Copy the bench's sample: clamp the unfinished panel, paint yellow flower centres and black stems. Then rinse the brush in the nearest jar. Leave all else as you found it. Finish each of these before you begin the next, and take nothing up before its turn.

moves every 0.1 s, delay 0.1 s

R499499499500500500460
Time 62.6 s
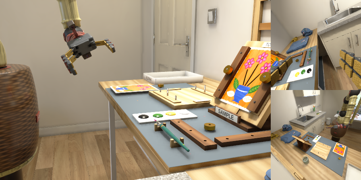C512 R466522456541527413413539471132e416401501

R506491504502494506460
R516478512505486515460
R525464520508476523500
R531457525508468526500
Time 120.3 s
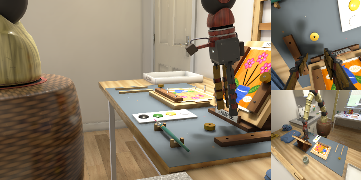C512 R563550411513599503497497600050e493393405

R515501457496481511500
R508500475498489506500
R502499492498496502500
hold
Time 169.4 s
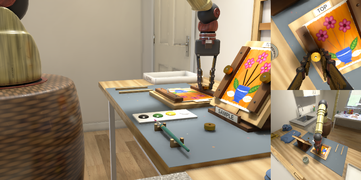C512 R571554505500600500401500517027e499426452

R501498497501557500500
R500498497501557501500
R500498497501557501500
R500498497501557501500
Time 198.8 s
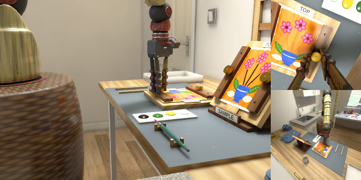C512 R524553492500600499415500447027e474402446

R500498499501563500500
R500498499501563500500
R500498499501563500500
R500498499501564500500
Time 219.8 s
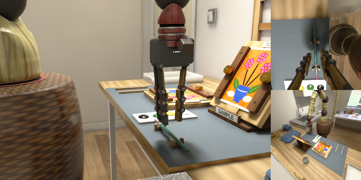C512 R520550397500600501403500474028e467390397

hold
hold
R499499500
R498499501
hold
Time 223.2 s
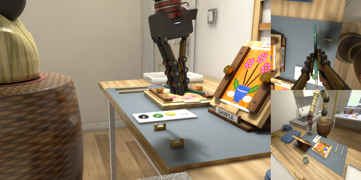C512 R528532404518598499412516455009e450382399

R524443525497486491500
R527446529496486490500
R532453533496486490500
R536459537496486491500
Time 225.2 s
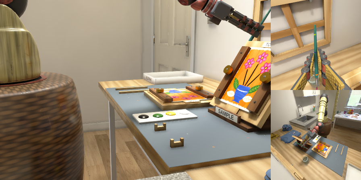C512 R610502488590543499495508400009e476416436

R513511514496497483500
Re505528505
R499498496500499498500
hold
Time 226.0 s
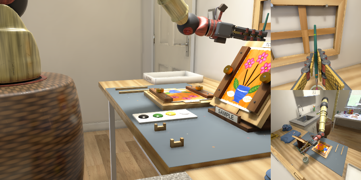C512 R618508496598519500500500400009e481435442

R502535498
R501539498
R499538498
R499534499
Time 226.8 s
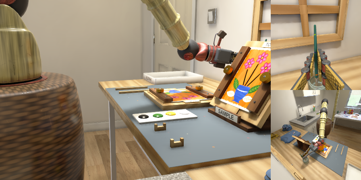C512 R619532498598519500500500400009e486451448

R502498483
R494498484
R489498495
R490497507
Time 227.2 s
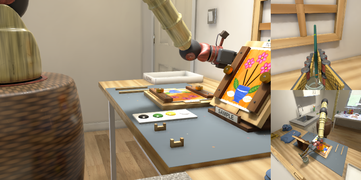C512 R619532494598520501501500400009e486449445

R498498514
R505499513
R510499502
R509498490
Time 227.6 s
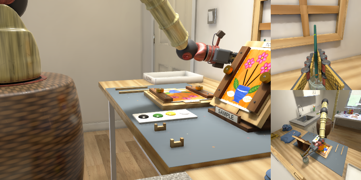C512 R617532498598519500500500400009e486450448

R502497483
R493497484
R488497495
R490498507
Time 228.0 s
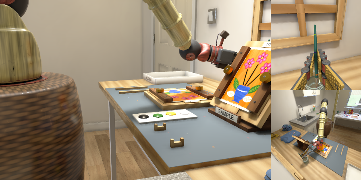C512 R619532494598520501501500400009e487449445

R498499514
R506499513
R510499502
R509498490
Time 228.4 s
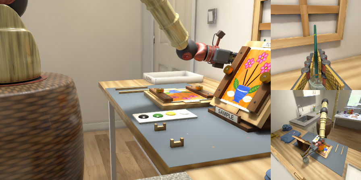C512 R618532498598519500500500400009e486450448

R501497483
R493496485
R489497495
R490499506
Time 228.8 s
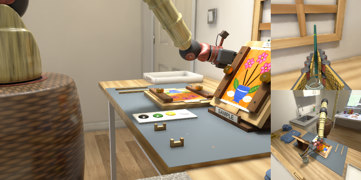C512 R620532495598520501501500400009e487449445

R498499514
R506499513
R510499502
R509498490
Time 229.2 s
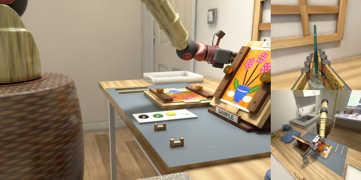C512 R618532498598519500500500400009e487450448

R501496483
R493496485
R488498495
R490499506
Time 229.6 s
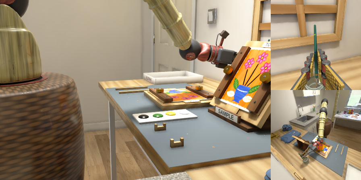C512 R619532494598520501501500400009e487449445

R498498508
R505496503
R506496499
hold
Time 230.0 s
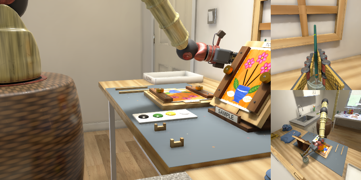C512 R617532496598519500500500400009e486449447

hold
hold
hold
hold
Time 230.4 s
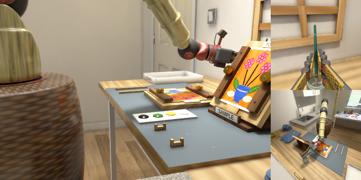C512 R618531496598519500500500400009e487449447

R500498497
hold
hold
hold
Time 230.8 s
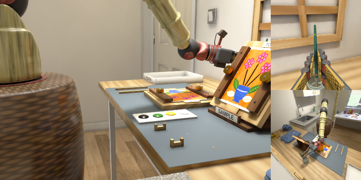C512 R619531496598519500500500400009e487449446

R499482499
R499465498
R499449498
R493450498501501501500
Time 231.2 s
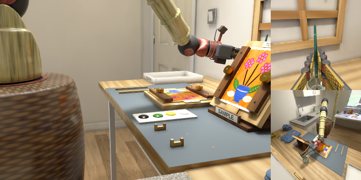C512 R619527496598519501501500400009e485444445

R475463502501502503500
R454483506501503505500
R440500506501504506500
R437507503501504506500
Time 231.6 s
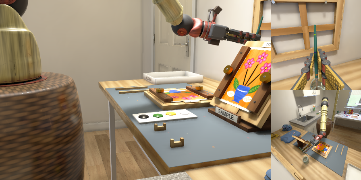C512 R609510497597523499499501400009e477430443

R438511493501504507500
R440512482501505507500
R442512472501505507500
R445513466500505507500
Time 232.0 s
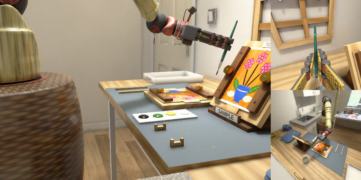C512 R584514496595531495494502400009e464422441

R447513463500505507500
R447513462500505506500
R449513460500506506500
R452513457501506506500
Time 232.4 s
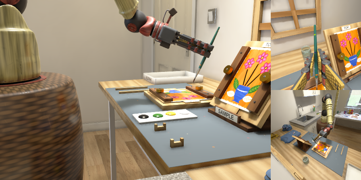C512 R564518484592538490489502401009e453414434

R459512451501506507500
R466512444500506506500
R476510439500506506500
R483511439500505506500
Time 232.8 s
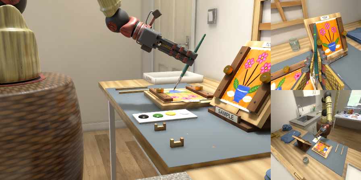C512 R544524463587547484481502402009e444408424

R489512451500505505500
R492515466499504503500
R496511483
Re496507494
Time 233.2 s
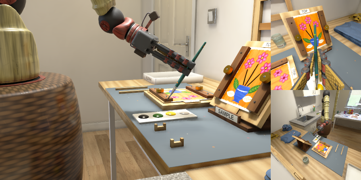C512 R539528445583552480476501403009e441405416

hold
Re496503495
hold
hold
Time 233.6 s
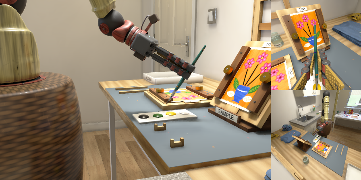C512 R539530442582552478475500403009e441407415

R506504498501500501500
R511510497
R510511497
R506509498500500500500
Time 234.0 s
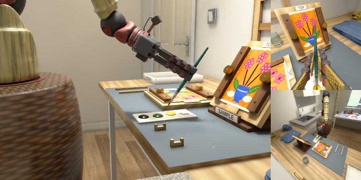C512 R540532442582553478474500403009e442408416

R502506498
R500505499
R499502499
Re507498508
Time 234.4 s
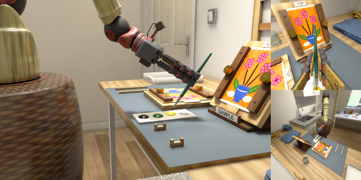C512 R543536442582553478474500403009e445411417

Re506497507
hold
hold
R500500498
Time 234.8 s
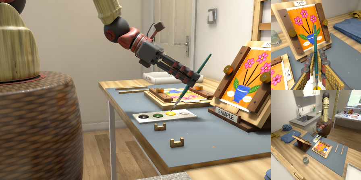C512 R542536442582553478474500403009e446410419

hold
R500499499
hold
hold
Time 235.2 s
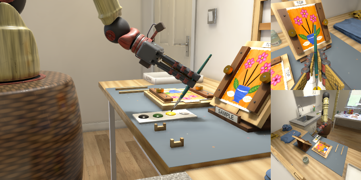C512 R542537442582553478474500403009e446410419

hold
R499500498
hold
hold
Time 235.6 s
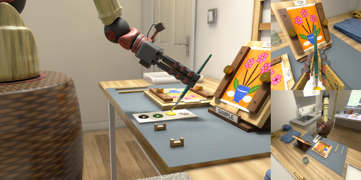C512 R542537442582553478474500403009e446410419

R500490505502498507500
R501481516503494514500
R504478536504488518500
R506484553504482518500
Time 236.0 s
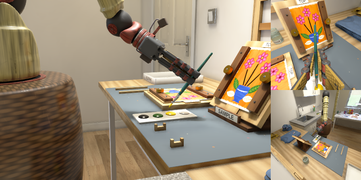C512 R543533445577561482478500403009e445405417

R508487565503479511500
R509487568501478501500
R508487565501479487500
R507488558503481477500
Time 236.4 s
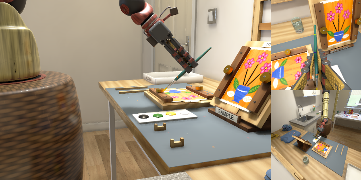C512 R546529469569573503503501400009e448398420

R504494542505486473500
R502501527506490476500
R501504513504494485500
R501501505
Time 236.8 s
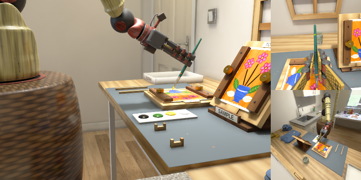C512 R548527487586547520523500403009e444414421

R500498500501499499500
hold
R499498498
hold
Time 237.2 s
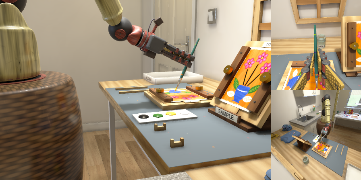C512 R548528489587542524526501403009e444417421

R500499499
R501503499
R501508499
R501509499
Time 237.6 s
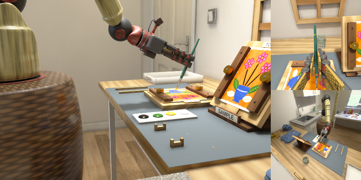C512 R548528489587542524526501403009e444418422

R500507499
R499505498
R499503498
R500501499
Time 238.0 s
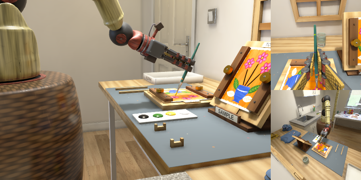C512 R549532489587543524526500403009e446420423

R500499499
R500499499500500499500
hold
hold
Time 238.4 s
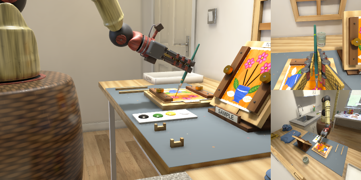C512 R549533489587543524526500403009e446420424

R500500498
hold
hold
R499498499
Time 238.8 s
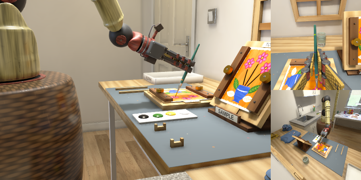C512 R549533489588542524526500403009e446420424

R499497499
R498498499
R498500499
hold
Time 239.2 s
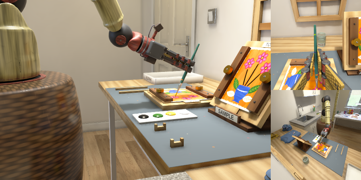C512 R548533489588542524526500403009e446420424

hold
R500498498
R500497497
R500498497
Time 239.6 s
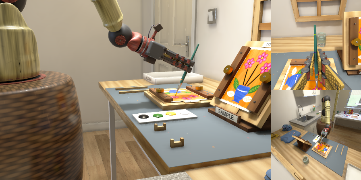C512 R548533489588542524526500403009e446420424

R500500497
R500501498
R500500498
R499496498
